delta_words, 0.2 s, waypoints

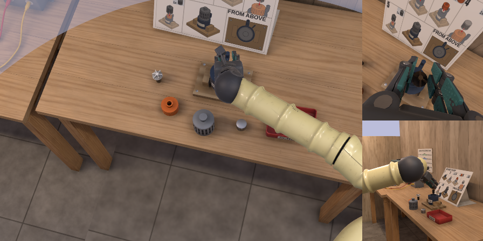R 30 1330 731, -1 69 72, 100 0 2, 33. Camera 1507, -8 92 37, 100 8 0

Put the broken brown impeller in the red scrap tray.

R right 70 near 50 tipaway 0 close 10
